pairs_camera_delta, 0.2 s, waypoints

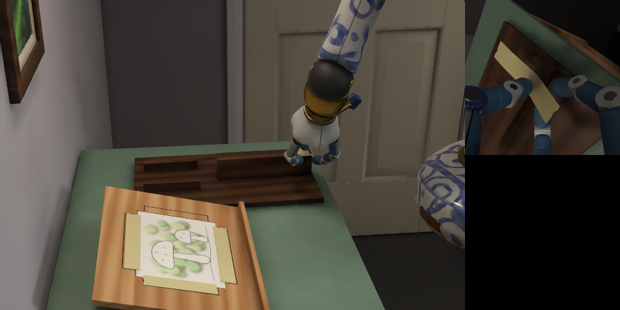R 145 -1 1395, -7 50 87, 9 87 -49, 22, tips 0 -20 146, 17 10 146, -15 9 145. Camera 1472, -1 -90 -43

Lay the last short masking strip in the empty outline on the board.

position x=+0 y=+0 z=-5 grip=-4 thumb thumb_x=+0 thumb_y=+3 thumb_z=+1 index index_x=-2 index_y=-1 index_z=+1 middle middle_x=+1 middle_y=-1 middle_z=+1
